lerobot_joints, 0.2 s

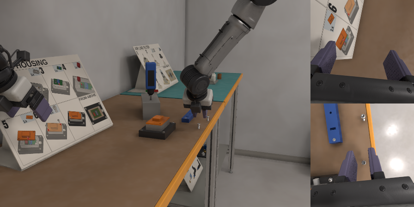R joints 22 53 -94 86 -16 -55 -47, 316 -420 63, 53 -33 -78, -54 -84 0, 25. L joints -56 -4 -7 118 -155 33 -54, 105 116 157, 51 -35 -79, -57 -82 0, 94. Torso joints 747. Base. Camera -659 -42 347, 95 -21 -24, -21 -98 -1
{"right_j1.pos": 22.4, "right_j2.pos": 52.9, "right_j3.pos": -93.8, "right_j4.pos": 86.3, "right_j5.pos": -16.4, "right_j6.pos": -55.1, "right_j7.pos": -46.8, "right_grip.pos": 27, "left_j1.pos": -56.4, "left_j2.pos": -3.8, "left_j3.pos": -7.2, "left_j4.pos": 117.9, "left_j5.pos": -155.1, "left_j6.pos": 32.6, "left_j7.pos": -53.8, "left_grip.pos": 100, "t1.pos": 747.2, "forward.pos": 0.0, "left.pos": 0.0, "turn_left.pos": 0.0}

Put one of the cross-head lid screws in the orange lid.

{"right_j1.pos": 22.3, "right_j2.pos": 52.6, "right_j3.pos": -93.8, "right_j4.pos": 85.7, "right_j5.pos": -16.5, "right_j6.pos": -55.0, "right_j7.pos": -46.7, "right_grip.pos": 27, "left_j1.pos": -56.4, "left_j2.pos": -3.8, "left_j3.pos": -7.2, "left_j4.pos": 118.0, "left_j5.pos": -155.1, "left_j6.pos": 32.6, "left_j7.pos": -53.8, "left_grip.pos": 100, "t1.pos": 747.1, "forward.pos": 0.1, "left.pos": 0.0, "turn_left.pos": 0.0}
